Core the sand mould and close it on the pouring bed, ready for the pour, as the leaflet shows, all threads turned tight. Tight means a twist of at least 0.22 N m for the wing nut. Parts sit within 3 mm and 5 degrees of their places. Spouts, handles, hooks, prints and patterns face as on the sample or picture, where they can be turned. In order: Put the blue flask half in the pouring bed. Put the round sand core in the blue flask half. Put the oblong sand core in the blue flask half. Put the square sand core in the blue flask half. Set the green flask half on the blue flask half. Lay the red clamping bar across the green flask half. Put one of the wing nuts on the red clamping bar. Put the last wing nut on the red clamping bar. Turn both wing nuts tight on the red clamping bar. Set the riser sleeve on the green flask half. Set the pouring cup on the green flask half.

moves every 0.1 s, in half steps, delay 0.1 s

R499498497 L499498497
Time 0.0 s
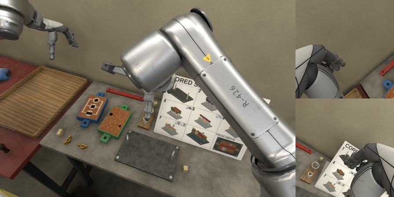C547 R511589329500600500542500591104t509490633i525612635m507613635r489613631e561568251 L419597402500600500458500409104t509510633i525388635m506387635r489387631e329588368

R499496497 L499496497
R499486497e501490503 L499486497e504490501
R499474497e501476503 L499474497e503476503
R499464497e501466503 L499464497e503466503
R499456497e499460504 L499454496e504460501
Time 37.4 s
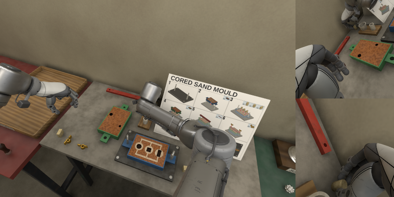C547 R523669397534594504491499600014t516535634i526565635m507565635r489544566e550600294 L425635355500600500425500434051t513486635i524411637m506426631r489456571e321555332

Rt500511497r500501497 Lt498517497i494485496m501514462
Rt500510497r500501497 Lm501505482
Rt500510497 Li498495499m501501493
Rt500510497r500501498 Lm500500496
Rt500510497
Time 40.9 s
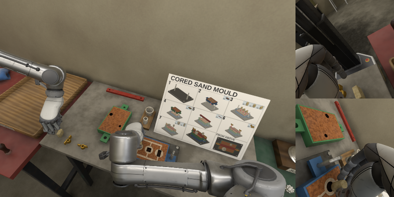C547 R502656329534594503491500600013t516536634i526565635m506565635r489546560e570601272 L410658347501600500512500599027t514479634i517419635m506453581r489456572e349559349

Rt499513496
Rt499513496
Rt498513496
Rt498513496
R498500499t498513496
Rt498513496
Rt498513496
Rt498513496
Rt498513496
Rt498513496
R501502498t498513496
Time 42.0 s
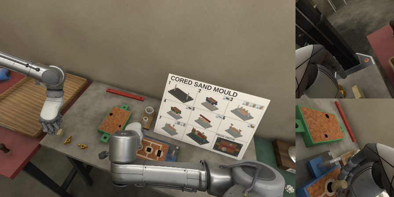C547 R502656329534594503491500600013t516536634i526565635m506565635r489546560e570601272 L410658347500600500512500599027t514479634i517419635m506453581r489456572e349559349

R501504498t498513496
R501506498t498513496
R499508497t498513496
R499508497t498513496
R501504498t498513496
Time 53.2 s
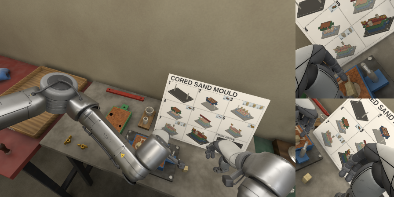C547 R568643305500600499492501600031t515527634i526575635m507574635r489543571e587551202 L524657322500600500470500405022t514476634i516425635m507451567r489454560e436595336

R433552515502522501500 L437438518500524500500m500501506r500503507
R438548514503520499500 L414448527500526500500i500499500m500500507r500502507e411458556
R452542511501518498500 L405460530500528500500m500500506r500501506e394458554
R468532506500514500500 L400468531500530500500m500500506
R483522500500508500500 L398474532499528502500
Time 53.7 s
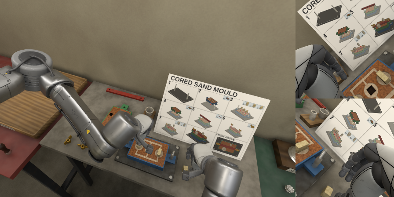C547 R553656308500600500511500599031t515527634i526575635m507574635r489543571e591569211 L504643329501600501448501414022t514476634i516423635m507453577r489457570e416584350

R492508499 L396478532499528502500e372468527
R496500499 L396480532500528500500r500500501
L395482533499528502500
L395484533497524501500
L396486532498516499500e370466484
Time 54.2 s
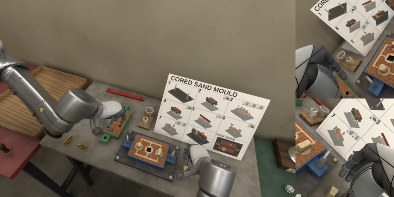C547 R552659309500600500513500599031t515527634i526575635m507574635r489543571e591573213 L476637338500600501428501431022t514476634i516423635m507453580r489457571e380576356

L396488532
L398488532499502502500
L398490532
L395492533
L397492534e395466442
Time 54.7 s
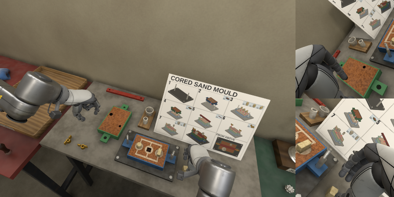C547 R552659309500600500513500599031t515527634i526575635m507574635r489543571e591573213 L448635347500600500424500435022t514476634i516423635m507453580r489457572e345568348

L401496529e405462439
L415500525e426468445
L436506520e447480458
L462508512
L483504505
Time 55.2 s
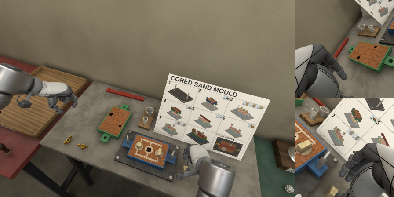C547 R552658309500600500513500599031t515527634i526575635m507574635r489543571e591573213 L425635355500600500424500435022t514476634i516423635m507453580r489457572e320560331

hold
hold
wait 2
R499498497
hold
R501498498 L501498498
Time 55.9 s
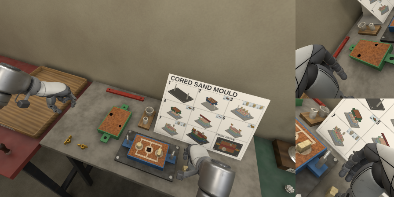C547 R552659309500600500513500599031t515527634i526575635m507574635r489543571e591573213 L425635355500600500424500435022t514476634i516423635m507453580r489457572e320560331

hold
hold
hold
R499514497
R499528497
R499534497e500520513
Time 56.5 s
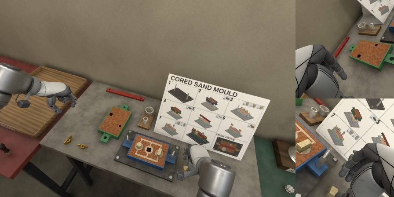C547 R552661308500600500513500599031t515527634i526575635m507574635r489543571e591576213 L425635355500600500424500435022t514476634i516423635m507453580r489457572e320560331

R499536497t500501500i500499500m500498500e500520511
R501532498t501504500i500495500m500494500e498528506
R499526497t501508500i500492500m500491500e498524506
R499514497t501509501i500490500m500495500e498516506
Rt500503501i500495500m500494500e499508502
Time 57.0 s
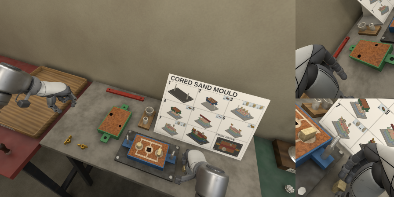C547 R552669308500600500513500599022t515531634i526570635m507569636r489543571e591580215 L425635355500600500424500435022t514476634i516423635m507453580r489457572e320560331

Rt500499500m500499500
Rt501507497i499497498m500496498r500500499
Rt502517494i499494497m500494496r500500497
Rt502521493i498491497m499491496
Rt502520493i498490497r500500497
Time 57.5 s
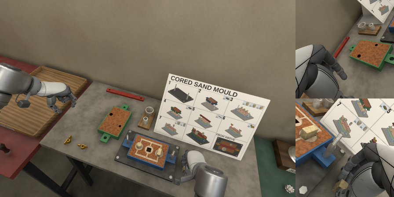C547 R552670308500600500513500599014t516535634i526566635m507565635r489543570e590581215 L425635355500600500424500435022t514476634i516423635m507453580r489457572e320560331

Rt502519493m499491496r500500497 Lt499504501i500495501m500500505
Rt501519493i499489496r500500497 Lt498514502i501487502m499495524
Rt501519493m500491496r500501497 Lt496523501i503475501m498471546
Rt501519493r500501497 Lt496525499i507475499m497444547
Rt501519493i498490497r500501497 Lt497521497m500447529
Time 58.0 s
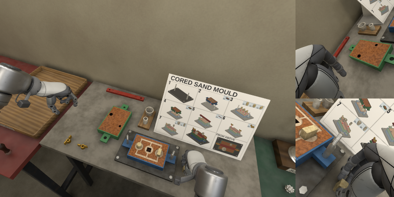C547 R552670308500600500513500599012t516536633i526565635m506565635r489544565e590581215 L425635355500600500424500435046t512489636i517408638m505447607r489457572e320560331

Rt501519493r500501497 Li506489498m503466507
Rt501519493 Lm503484500
Rt501519493r500501498
Rt501519493i498489496r500502499
R500496500t501520493 L501500498t501496501i500503501m500503500
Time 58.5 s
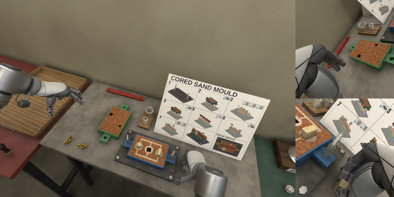C547 R552670308500600500513500599012t516536633i526566635m507565635r489546561e590581215 L425635355500600500424500435104t509510633i526387635m507388635r489457572e320560331

R501478503t501520493 L516506503501508498500t501492501i500507501m500507500
R501458509500502500500t501520493 L535516508501518498500t502490501i500510501m500510500
R502440526500506500500t501520493 L555524513500526500500t502490500i500510500m500510500
R500426542500508500500t501520493 L570530518500534500500t502490500i500509499m500510500
R487422549500506500500t501520493 L579534521500538500500t502490500i500509500m500511500
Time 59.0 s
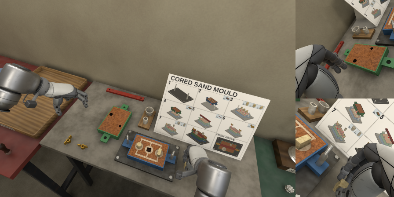C547 R553660313500600500516500599012t516536633i526565635m507565635r489547560e591575218 L435639357500600500415500447081t511497634i525400636m507400635r489457572e330564339

R470424551500508500500t501520493 L583536523500542500500t502490500i500510500m500511500e588504552
R446434545500508500500t501520493e499498565 L584536525501542498500t502490500i500511500m500510500e599494549
R427448534501508498500t500520493e495508575 L583536529503542499500t500497500i500504500m500505500
R412462522501508498500t500520493 L581536535501542498500t500497500i500503500m500503500
R404478513500508500500t500520493 L577532540501540498500t500499500e635452532
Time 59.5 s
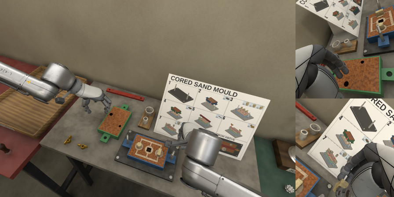C547 R540643325500600500523500597012t516536633i526565635m507565635r489547560e590575235 L458651365499600499401499485056t513485634i525413636m507414635r489457572e358560352

R416496505500506500500t500520493 L565524546503534499500t500493499i500505499m500504499r500499498e622468521
R429512498500506500500t500520493 L554518546504530499500t500499500i500502500m500501500r500499500e582520514
R434524496500506500500t500520493 L547518542503530499500t500496500i500503500m500502500
R440544496500506500500t500520493 L541518546500532500500t500502500i500499500m500499500r500500501
R449560499500506500500t500520493 L535516552500532500500m500499500
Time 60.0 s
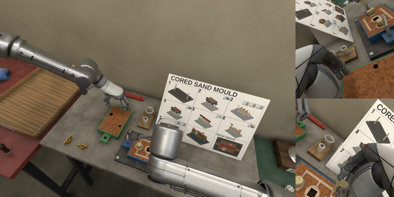C547 R519645326500600500529500596012t516536634i526565635m507565635r489547560e584589252 L475658378500600500401500517048t513481634i525417636m507417635r489456571e380569356

R468556500t500520493 L527512545500524500500
R486540497500502500500t500520493 L516506533503516499500
R495520496t500520493 L509500522503512499500
Rt500520493 L504498514502508501500
R497498497t500520493 L500500506502504501500
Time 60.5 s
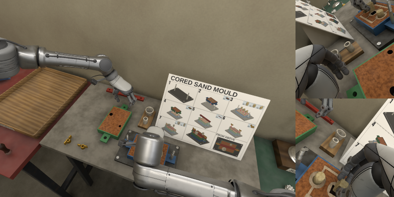C547 R513657326500600500532500595012t516536634i526565635m507565635r489547560e581598255 L481660388501600499406501535052t513483634i525415635m507415635r489456571e390580355

Rt500520493
Rt500520493
Rt499520493
Rt499520493
Rt499520493m500491497
Rt499520493
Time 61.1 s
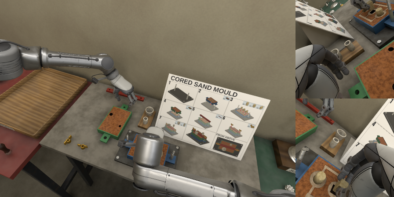C547 R513656326500600500532500595012t516536634i526565635m507565635r489547560e581598254 L481660389500600500407500536052t513483634i525415635m507415635r489456571e390580355

Rt499520493
Rt499520493m499491496 L497498497
Rt499519493
Rt499519493
Rt499519493
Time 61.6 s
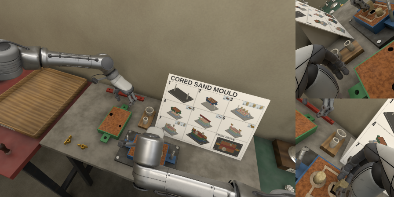C547 R513656326500600500532500595012t516536634i526565635m507565635r489547560e581598254 L481660389500600500407500536052t513483634i525415635m507415635r489456571e390580355

R498500499500496500500t499519493
R498502499500492500500t499520493
R499504497500494500500t499520493e503492499
R499508497t499520493
R498508499t499519493
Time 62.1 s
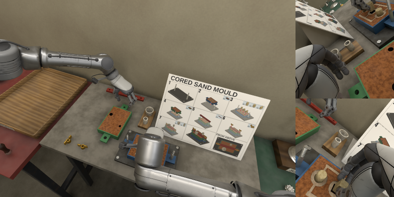C547 R513658326500600500528500596012t516536634i526565635m507565635r489547560e581598254 L481660389500600500407500536052t513483634i525415635m507415635r489456571e390580355

R498506499t499519493
R498504499t499519493
R498502499t499520493
R499502497t499520493
R499504497t498519493
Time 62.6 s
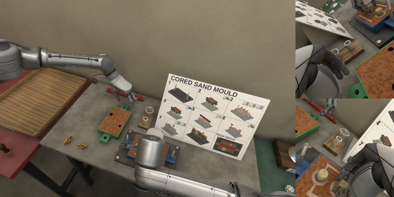C547 R513660326500600500529500596012t516536634i526565635m507565635r489547560e581599253 L481660389500600500407500536052t513483634i525415635m507415635r489456571e390580355

R498504499t498519493
R498506499t498519493
R499508497t498519493
R497508497t498519493
R496506499t498519493
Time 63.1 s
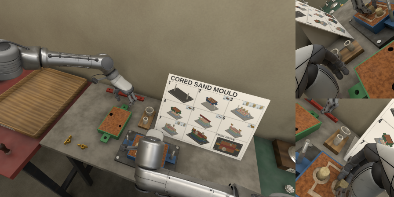C547 R513662326500600500529500596012t516536634i526565635m507564635r489547560e581600253 L481660389500600500407500536052t513483634i525415635m507415635r489456571e390580355

Rt498520493
R498498499t498520493
Rt498520493
Rt498520493
Rt498520493
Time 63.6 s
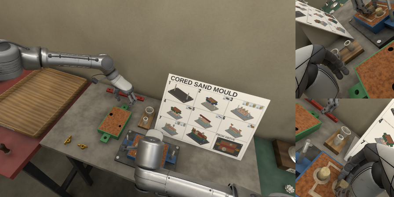C547 R513662326500600500529500596012t516536634i525565635m506564635r489547560e581600253 L481660389500600500407500536052t513483634i525415635m507415635r489456571e390580355

Rt498520493
Rt498520493
Rt498517494i499491497m500493497
R499498497t499507498i499496499m500497499
R499496497t500499500i500501500m499500500
Rm500501500
R498496499i500501500
Rt500500499i500501500m500501500
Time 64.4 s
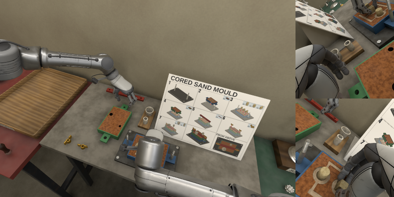C547 R513661326500600500529500596016t516534634i526566635m506565635r489547560e581600253 L481660389500600500407500536052t513483634i525415635m507415635r489456571e390580355

hold
R499482497t499496500i500504500m500504500
R497462497500498500500t499492501i500508500m500509500r500498505
R487444502500484500500t498489501i500511500m500512500r500497507
R477434507500466500500t498489500i500512500m500512500r500497507
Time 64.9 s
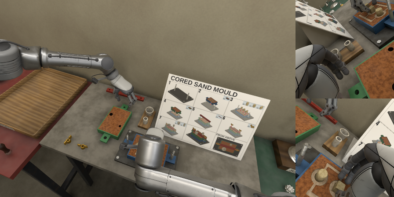C547 R513657326500600500528500596024t515530634i526571635m506570635r489546561e581598253 L481660389500600500407500536052t513483634i525415635m507415635r489456571e390580355

R456434512500454500500t498491500i500510500m500510500r500499505
R432438519500446500500t499494500r500499504e494446542
R416448524500444500500r500500503e484454558
R409460525500444500500e476468564
R403474528500442500500e467476569
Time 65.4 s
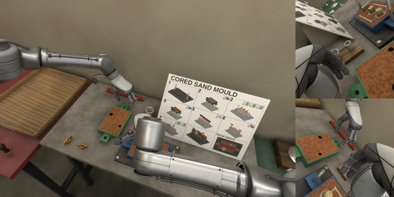C547 R497640331501600500480500598051t513517634i526585635m506585635r489543571e579583265 L481660389500600500407500536052t513483634i525415635m507415635r489456571e390580355

R402484527499442502500e460478573
R403502528499444502500e456488572
R405520528501444503500e450498570
R417542524501444503500
R435562517501444503500
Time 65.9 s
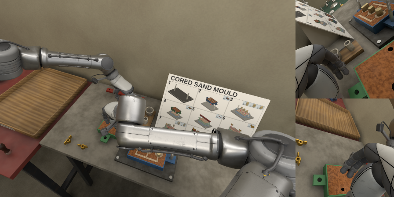C547 R473640338501600500436501577051t513517634i526585635m506585635r489544571e570579281 L481660389500600500407500536052t513483634i525415635m507415635r489456571e390580355

R456570510502452501500
R475566504502460501500
R487552500499470502500
R494536498499480502500
R498524499500486500500
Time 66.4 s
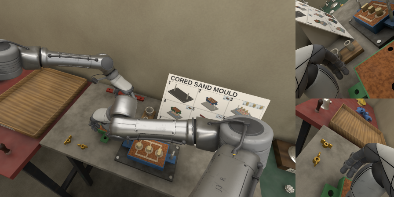C547 R462657341500600500409500542051t513517634i526585635m506585635r489544571e560581292 L481660389500600500407500536052t513483634i525415635m507415635r489456571e390580355

R500516500500490500500
R499510497
hold
hold
hold
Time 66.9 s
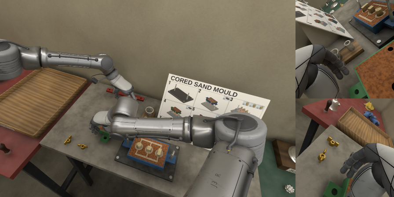C547 R462661341500600500407500536051t513517634i526585635m506585635r489544571e559581293 L481660389500600500407500536052t513483634i525415635m507415635r489456571e390580355

R501512498 L499512497
R501528498503498499500 L499528497
R501536498 L499536497
R501534496t500503500i500499500m500498500 L499536497t500498500i500501500m500502500
R499532496t501506500i500495500m500495500 L499532497t501495500i500505500m500505500
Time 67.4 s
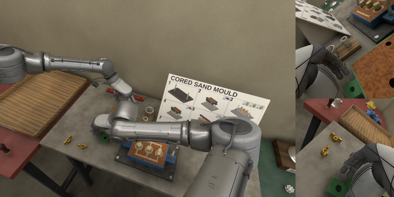C547 R463667341500600501406500535051t513517634i526585635m506585635r489544571e558585293 L481667389500600500407500536052t513483634i525415635m507415635r489456571e391584355

R497526497t501509500i500492500m500492500 L499526496t501492500i500508500m500508500
R499516497t502510500i500490500m500490500 L499514497t502490500i500510500m500510500
Rt502510500i500489500m500489500 Lt502490500i500511500m500511500
Rt500501500i500499500m500498500 Lt501491500i500506500m500505500
Rt500510497i499497499m500496498r500500498 Lt500498500i500501500m500502499
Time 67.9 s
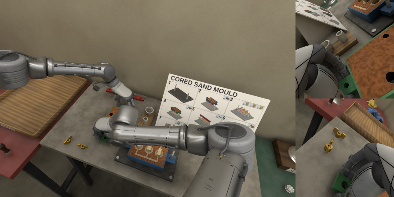C547 R463672341500600501407500535031t515527635i526574636m506574636r489544571e557590292 L481672389500600500407500536031t515473634i526426636m507426636r489456571e392588354

Rt502522493i498491497m500491495r500500497 Lt501486496i499506498m499507497r500500497
R499498497t503529490i498487496m500487494r500500497 Lt502475491i498513496m499513494
R499494497t502527491r500500497 L499494497t502472490i498515495m499515494r500500497
R499476497t502528490i499485496m499485495r500500497 L499476497t503471490i498516495m499517494r500500497e506484502
R499454496500496500500t502528490r500500497 L497454497500496500500t503471490r500500497
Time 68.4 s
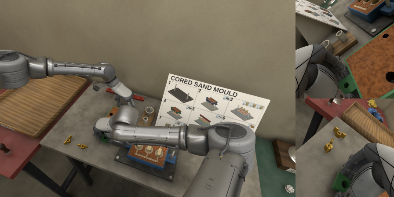C547 R463671341500600500407500536028t515529634i525574635m507574635r489544567e558589292 L481671389500600500407500536028t515471634i525427635m506427635r489456568e392586354

R510434489500484500500t502528490r500501497e504416514 L484434497500484500500t503471490r500500497
R520422479500472500500t502528490m500485494r500501497e504382514 L475420493500472500500t503470490r500499497
R529420478500466500500t502529490r500501497 L468416493500466500500t503470490m500515494r500499497
R533422480501466498500t502529490r500501497 L470420489500464500500t502470489r500499497
R534422480500466500500t502529490 L476424485500466500500t502470489r500499497e463412496
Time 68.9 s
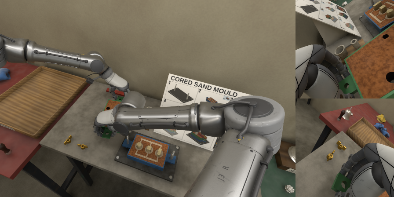C547 R468655338500600501401500515028t515529634i526573635m507574635r489545562e559568293 L475654388500600500401500515028t515472634i525427635m507428635r489455563e381572356

R539424480498464499500t502529490r500501498 L479426482500466500500t502470489e477406492
R546426478498464499500t502529490r500501499 L484428478500466500500t502470490r500499498e488404487
R548430477498464499500t502529490 L486430472500464500500t502470490e493410483
R553434474498464499500t502529490 L494432464498464499500t502470490e494424481
R559438472498464499500t502529490 L498438457498466499500t502470489e481462487
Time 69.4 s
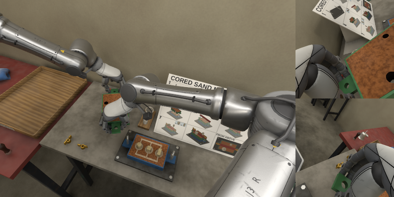C547 R482634332500600501402500478028t515529634i526573635m507574635r489546560e567556284 L471634382500600500402500479028t515472634i525427635m507427635r489454560e372540352

R565446472498464499500t502529490 L506448451499466502500t502470489e476498496
R571456472498466499500t502529490 L512460447498464499500t502470489e487514502
R576468469498466499500t502529490 L520470443498464499500t502470489
R581478469499464497500t502529490 L525476439500466500500t502470489
R583488469499464497500t502529490e517504474 L529488436500466500500t502470490
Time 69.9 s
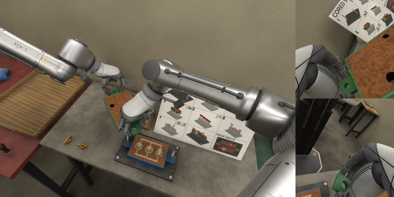C547 R500625326499600501413500450028t515529634i526573635m507574635r489546560e573554276 L474625369500600500413500450028t515472634i525427635m507427635r489454560e368541351

R580498471498466499500t502529490e514502479 L531496435501466498500t502470490
R578506472499466497500t502529490e510504484 L529506434500466500500t502470489
R574512475499464497500t502529490e508510488 L530512432498466499500t502470489
R571520478499464497500t502529490e507516492 L530518432500466500500t502470489
R568526481499466497500t502529490e506520494 L527526433500466500500t502470489
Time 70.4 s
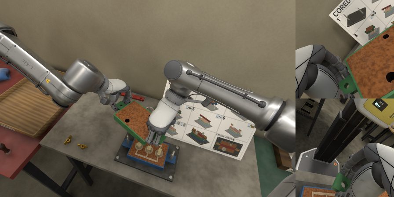C547 R524628318499600501437500422028t515529634i526573635m507574635r489546560e579556268 L484627350501600500437500422028t515472634i525427635m507427635r489454560e385548354

R561534483499466497500t503529490e501522503 L525534435500466500500t502470489
R553542489499464497500t503529490e497522508 L520540437500466500500t501470489
R539548497501466498500t503529490i498486496 L511550444500466500500t501470490
R528550505501470498500t503529490 L502554456500470500500t501470489
R513544505501480498500t503529490 L498546474500482500500t501470489
